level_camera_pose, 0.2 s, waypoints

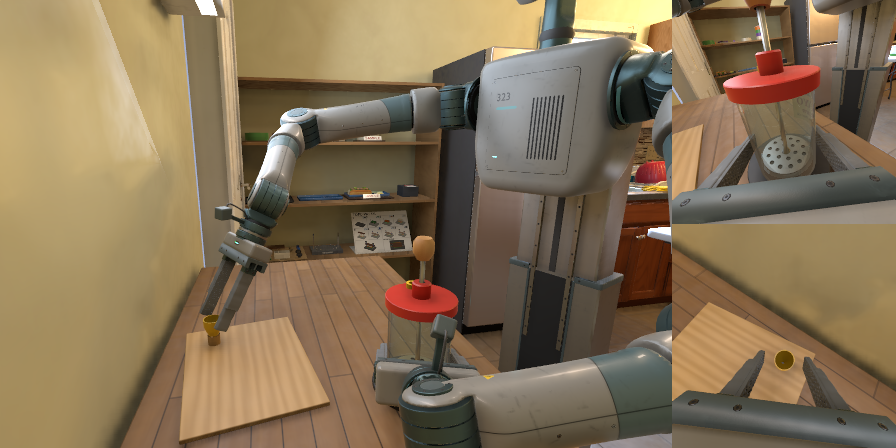R -243 343 658, -40 86 -32, -63 0 78, 70. L 137 352 540, 14 31 94, 99 0 -15, 102. Camera 408, 0 23 97, 100 0 0
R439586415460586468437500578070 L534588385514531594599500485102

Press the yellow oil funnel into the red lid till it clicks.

R438588414460586468437500578070 L534588385514531594599500485083
